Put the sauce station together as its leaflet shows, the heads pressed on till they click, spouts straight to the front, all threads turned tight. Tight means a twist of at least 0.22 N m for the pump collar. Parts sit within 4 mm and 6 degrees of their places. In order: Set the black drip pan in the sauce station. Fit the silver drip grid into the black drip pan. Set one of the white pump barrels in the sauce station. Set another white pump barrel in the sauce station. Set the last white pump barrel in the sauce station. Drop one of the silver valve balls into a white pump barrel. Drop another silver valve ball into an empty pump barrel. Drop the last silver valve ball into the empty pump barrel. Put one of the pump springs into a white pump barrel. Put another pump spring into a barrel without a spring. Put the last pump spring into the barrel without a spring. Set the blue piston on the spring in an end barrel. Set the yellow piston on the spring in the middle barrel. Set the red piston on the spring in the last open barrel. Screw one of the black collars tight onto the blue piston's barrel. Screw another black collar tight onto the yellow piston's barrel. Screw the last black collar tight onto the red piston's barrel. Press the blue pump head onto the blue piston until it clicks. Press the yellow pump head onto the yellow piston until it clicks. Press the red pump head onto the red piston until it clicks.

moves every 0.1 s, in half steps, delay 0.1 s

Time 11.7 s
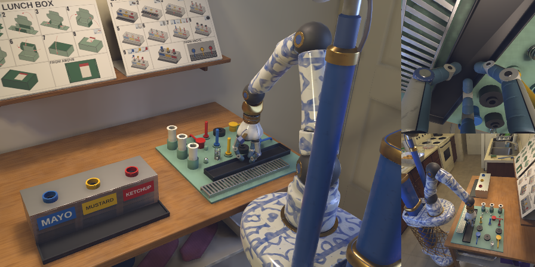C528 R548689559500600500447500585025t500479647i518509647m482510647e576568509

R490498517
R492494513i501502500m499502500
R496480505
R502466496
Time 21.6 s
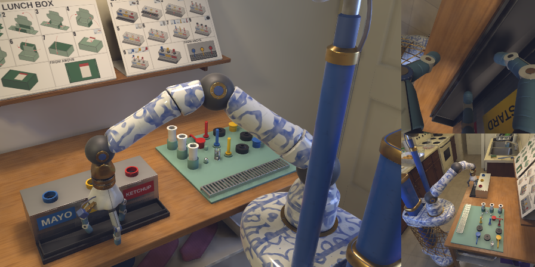C528 R441689463500600500446500584095t500443647i548527647m453527647e513596485

hold
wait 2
R501494502
R501484502
R501464502
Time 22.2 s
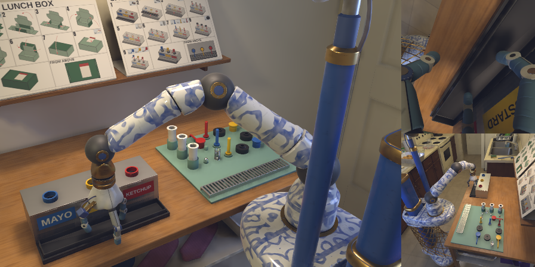C528 R441689463500600500446500584097t500443647i549528647m451528647e513596485

R504442502
R517428510
R536426524
R557434539
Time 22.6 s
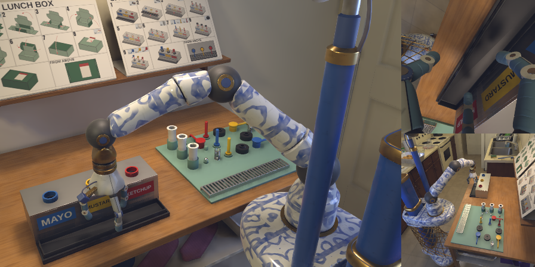C528 R443676465500600500446500584097t500443647i549528647m451528647e517590485

R573452552
R585470559e578444530
R590482562
R591492564
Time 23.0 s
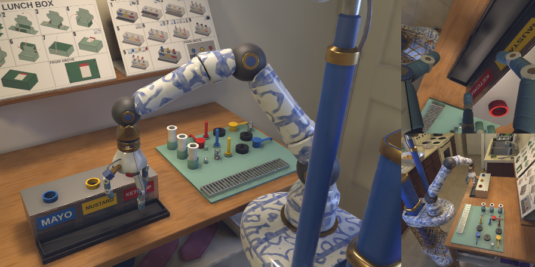C528 R459667476499600500446500584097t500443647i549528647m451528647e532577490

R591498564
R591504564501500497500
R592506566
R591508564
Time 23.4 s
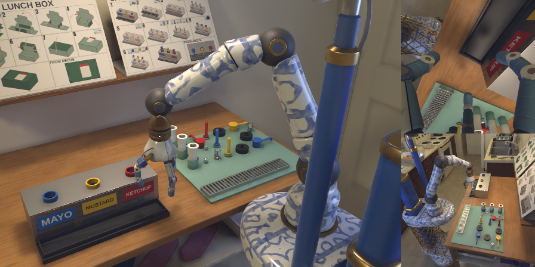C528 R478667489499600500446500584097t500443647i549528647m451528647e549568492

R593508563
R593506563
R591506564
R588506563
